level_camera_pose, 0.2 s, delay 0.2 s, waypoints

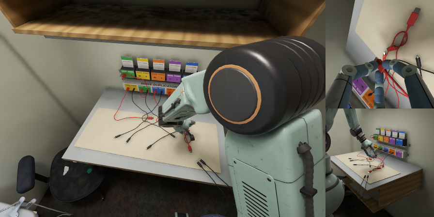R 129 603 393, 44 81 38, -89 44 10, 12, tips 0 -12 146, 13 6 147, -13 6 148. Base. Head 8 50. Camera 1555, 0 77 64, 100 0 0
R532651348544581538411544510012t500500500i500500500m500500500 B500500500 E500500

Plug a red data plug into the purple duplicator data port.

R532651350543579544413550496000t500500501i480497490m520497490
